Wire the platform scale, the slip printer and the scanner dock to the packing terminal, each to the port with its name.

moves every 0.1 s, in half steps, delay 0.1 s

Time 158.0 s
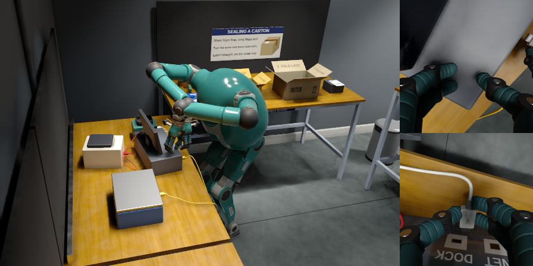C529 R489746664491600500556505417009t500488644i512512646m488515647e450667720 L481733634485598511560500580022t500521646i512481646m488482647e561676607

hold
hold
hold
Lm500487504
hold
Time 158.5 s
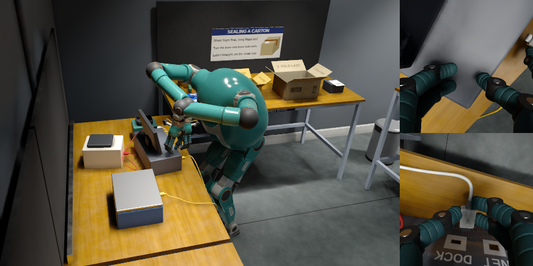C529 R489746664491600500556505417009t500488644i512512646m488515647e450667720 L481733634485598511560500580022t500521646i512481646m488480647e561676607

hold
hold
hold
Lm500489504
hold
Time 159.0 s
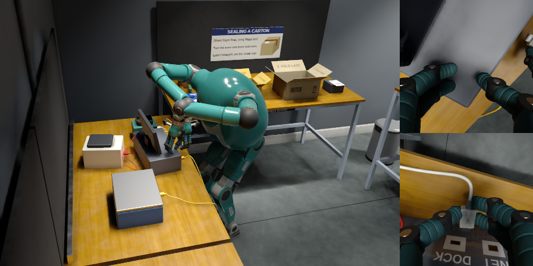C529 R489746664491600500556505417009t500488644i512512646m488515647e450667720 L481733634485598511560500580023t500521646i512481646m488479647e561676607

hold
Lm500490504
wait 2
Lm500491503
hold
Lm500492503
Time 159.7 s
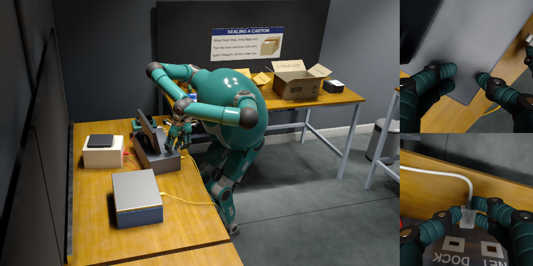C529 R489746664491600500556505417009t500488644i512512646m488515647e450667720 L481733634485598511560500580023t500521646i512481646m488479647e561676607

hold
Lm500493504
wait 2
Lm500493504
L510518493m500494504
L510500493m500494503e503494501
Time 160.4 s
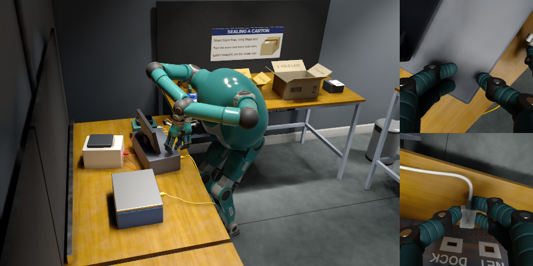C529 R489746664491600500556505417009t500488644i512512646m488515647e450667720 L481733633485598511560500580023t500521646i512481646m488479647e561676607

L508486494e503486503
L504478494m500496501
L501476497m500504498
Lm500506497
L500498500
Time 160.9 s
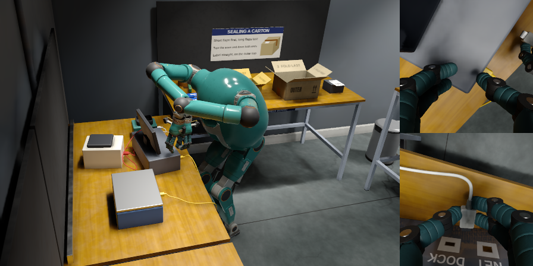C529 R490746664491600500556505417009t500488644i512512646m488515647e450667719 L483729632487598512559498581025t500521646i512481646m488475649e562673608

R500502500 Lm500503499
hold
R496502502 L498500501500496500500
R485502506496504500500e488492514 L496500502502488499500
R476502510491506499500e481490521 L494498502506480498500
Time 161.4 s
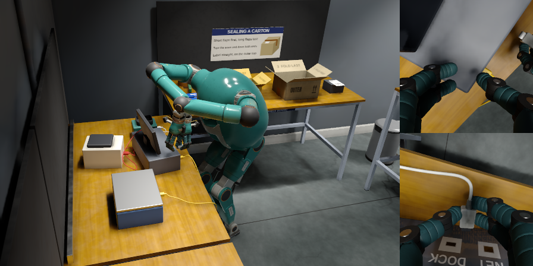C529 R489746664491600499556504417009t500488644i512512646m488515647e449667720 L482728632487598512557497582022t500521646i512481646m488481647e562673608

R475502513491504499500e478490525 L491496504509470496500
R482502510494504501500e485490520 L489494505511462495500
R491500504496502502500e494498507 L489494505510454493500
L486494504512450493500
L485492506513448494500
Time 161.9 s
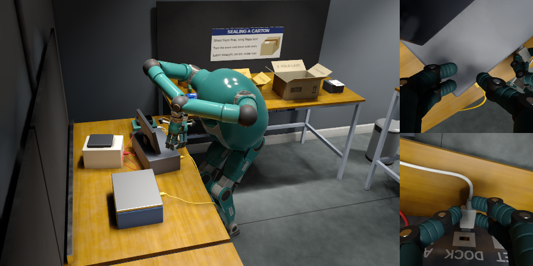C529 R484746666490599494553500415009t500488644i512512646m488515647e445665725 L480727634487598516525487596022t500521646i512481646m488481647e560673608

L485494506513446494500
L485492506515446494500
L487492506515448494500e497490503
L487494506513448494500
L485494506513446494500
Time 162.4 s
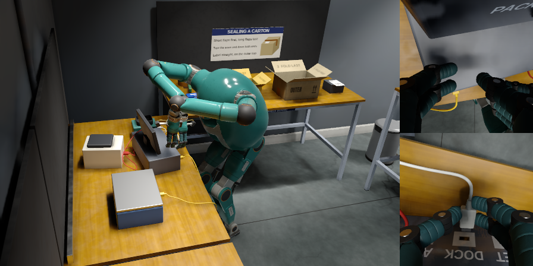C529 R484747666490599494553500415009t500488644i512512646m488515647e445665725 L476725635483596522474474593022t500521646i512481646m488481647e558672609

L485496506515446494500
L487498506513450494500
L489500505511454495500
L489502505511460495500
L491506504509468496500
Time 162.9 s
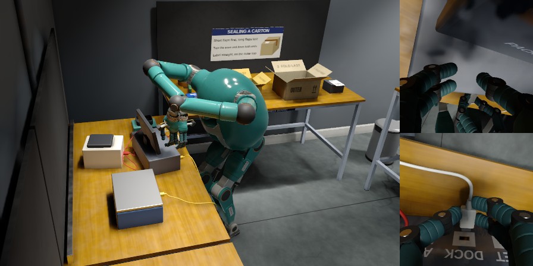C529 R484746666490599494553500415009t500488644i512512646m488515647e445665725 L472724637477594524434467567022t500521646i512481646m488481647e558671609

L493510503506476498500
L496514502504486498500
L501524502502494499500e500500500
L503536501
L505540502
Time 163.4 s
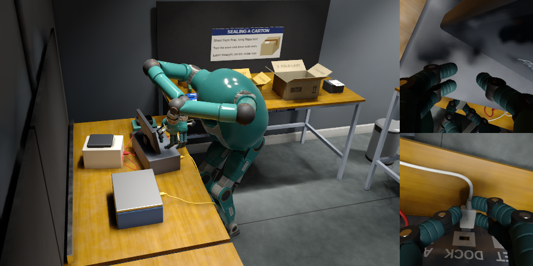C529 R484746666490599494553500415009t500488644i512512646m488515647e445665725 L471729638475594524423466554022t500521646i512481646m488481647e557671609

L505536502
L503522501
L501518502
Li500495503m500496502
Li500493503m500495502
Lm500494503
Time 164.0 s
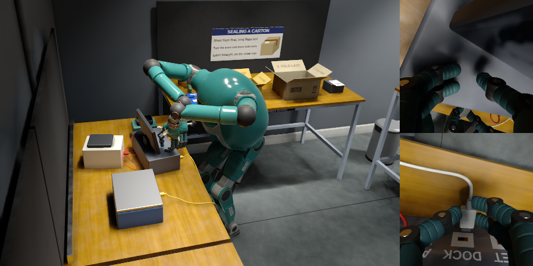C529 R484746666490599494553500415009t500488644i512512646m488515647e445665725 L471733638475594523423466554018t500521646i512486644m488485645e558673608

Li500491504m500492503
L501514502i500490504
R498500501 Li500489505m500491504
Li500487505m500490504
Li500486505m500489504
Li500485505m500488504
Li500484505m500487504
Lm500486504
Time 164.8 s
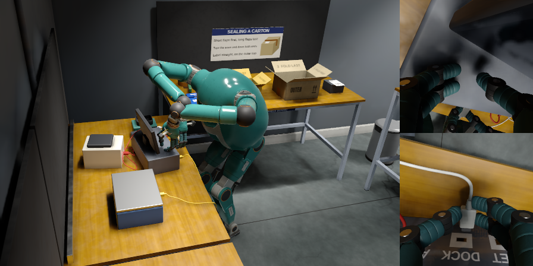C529 R484746667490599494553500415009t500488644i512512646m488515647e445665725 L471733638474594523424465554018t500521646i512486645m488485646e558673608

Li500483505
Li500482505m500485504
Li500481505
Li500480504m500484503
Lm500483503
L507512495i500479504
L507494495i500478505m500483504
L507482495i500479504
L505488496
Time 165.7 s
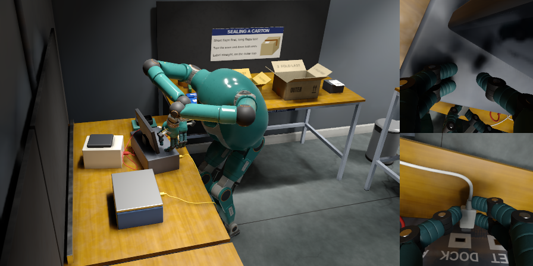C529 R484747667491599494553500415009t500488644i512512646m488515647e445665725 L471732638475594524424466555026t500521646i512478648m488477648e558673608

Li500492501m500503499
Li500499500m500511498
Li500502500m500512498
R496500502 Li500505499m500509498
R488500503498500501500 Li500508499
